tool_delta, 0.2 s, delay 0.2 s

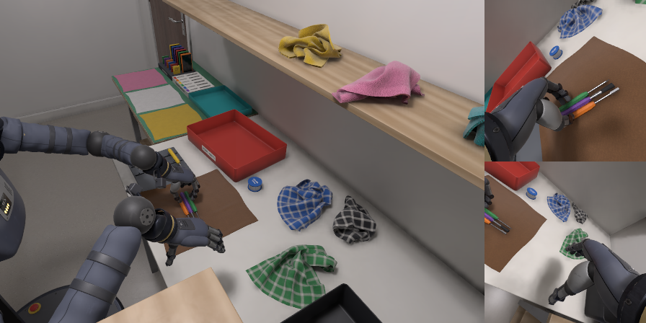R -109 636 456, 0 100 0, 87 0 49, 96, tips 15 -12 123, 21 106 124, 4 106 125, -13 107 122, -28 104 102. L -179 755 755, -1 100 0, -89 -1 -46, 26, tips 15 -26 124, 24 -67 126, 7 -67 125, -10 -40 66, -21 -39 59. Base. Camera 1588, 1 62 78, 100 -1 0

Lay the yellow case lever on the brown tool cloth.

R500500500 L497500480500500500501t500500500i500500500m500500500r500500499l500500500
